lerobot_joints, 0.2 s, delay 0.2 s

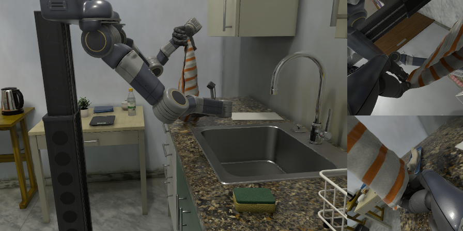R joints 14 48 -72 49 128 -72 -22, 414 104 1004, -81 51 -28, 54 84 0, 0, tips 15 37 125, 21 51 126, 4 52 126, -12 58 121, -28 55 110. L joints 40 63 -36 84 133 -112 -145, 410 115 1299, 16 -97 -18, 97 13 21, 0, tips 15 -43 123, 22 -51 126, 8 -50 126, -13 -46 122, -27 -49 109. Torso joints 699. Base. Camera 190 -1165 1334, 12 95 -27, 99 -13 -1
{"right_j1.pos": 13.5, "right_j2.pos": 47.9, "right_j3.pos": -71.6, "right_j4.pos": 49.1, "right_j5.pos": 127.9, "right_j6.pos": -72.4, "right_j7.pos": -22.0, "right_grip.pos": 0, "right_thumb_x.pos": 14.9, "right_thumb_y.pos": 37.5, "right_thumb_z.pos": 125.4, "right_index_x.pos": 21.3, "right_index_y.pos": 50.9, "right_index_z.pos": 125.8, "right_middle_x.pos": 3.7, "right_middle_y.pos": 51.9, "right_middle_z.pos": 126.1, "right_ring_x.pos": -12.4, "right_ring_y.pos": 58.4, "right_ring_z.pos": 121.3, "right_little_x.pos": -27.8, "right_little_y.pos": 55.1, "right_little_z.pos": 109.5, "left_j1.pos": 39.8, "left_j2.pos": 62.7, "left_j3.pos": -36.5, "left_j4.pos": 83.7, "left_j5.pos": 132.8, "left_j6.pos": -112.1, "left_j7.pos": -144.9, "left_grip.pos": 0, "left_thumb_x.pos": 15.2, "left_thumb_y.pos": -43.1, "left_thumb_z.pos": 123.2, "left_index_x.pos": 22.0, "left_index_y.pos": -50.8, "left_index_z.pos": 125.9, "left_middle_x.pos": 8.2, "left_middle_y.pos": -49.7, "left_middle_z.pos": 126.4, "left_ring_x.pos": -12.8, "left_ring_y.pos": -46.4, "left_ring_z.pos": 121.7, "left_little_x.pos": -27.2, "left_little_y.pos": -49.1, "left_little_z.pos": 109.4, "t1.pos": 699.2, "forward.pos": 0.0, "left.pos": 0.0, "turn_left.pos": 0.0}

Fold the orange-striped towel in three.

{"right_j1.pos": 13.5, "right_j2.pos": 47.9, "right_j3.pos": -71.6, "right_j4.pos": 49.1, "right_j5.pos": 127.9, "right_j6.pos": -72.4, "right_j7.pos": -21.9, "right_grip.pos": 0, "right_thumb_x.pos": 17.7, "right_thumb_y.pos": 67.4, "right_thumb_z.pos": 112.9, "right_index_x.pos": 19.5, "right_index_y.pos": 34.8, "right_index_z.pos": 118.8, "right_middle_x.pos": 4.4, "right_middle_y.pos": 42.6, "right_middle_z.pos": 122.0, "right_ring_x.pos": -12.4, "right_ring_y.pos": 47.1, "right_ring_z.pos": 121.3, "right_little_x.pos": -27.8, "right_little_y.pos": 49.1, "right_little_z.pos": 109.5, "left_j1.pos": 39.7, "left_j2.pos": 62.7, "left_j3.pos": -36.5, "left_j4.pos": 83.7, "left_j5.pos": 132.8, "left_j6.pos": -112.1, "left_j7.pos": -144.9, "left_grip.pos": 0, "left_thumb_x.pos": 19.7, "left_thumb_y.pos": -73.3, "left_thumb_z.pos": 106.5, "left_index_x.pos": 18.6, "left_index_y.pos": -29.7, "left_index_z.pos": 115.7, "left_middle_x.pos": 4.7, "left_middle_y.pos": -38.0, "left_middle_z.pos": 119.9, "left_ring_x.pos": -12.8, "left_ring_y.pos": -47.2, "left_ring_z.pos": 121.7, "left_little_x.pos": -27.5, "left_little_y.pos": -49.3, "left_little_z.pos": 109.4, "t1.pos": 699.2, "forward.pos": -0.1, "left.pos": 0.0, "turn_left.pos": 0.0}
